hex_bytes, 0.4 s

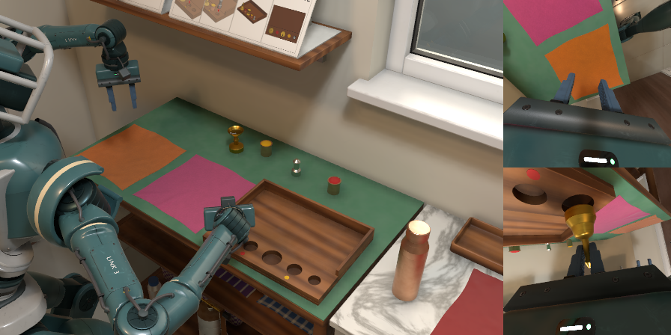R -74 880 1001, -9 53 84, -99 0 -11, 11. L -367 773 1328, 0 100 0, -97 0 -22, 44. Base. Camera 983, -1 60 80, 100 2 0

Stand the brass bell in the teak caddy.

83D805808800800800FFF800800800800800800988800800800
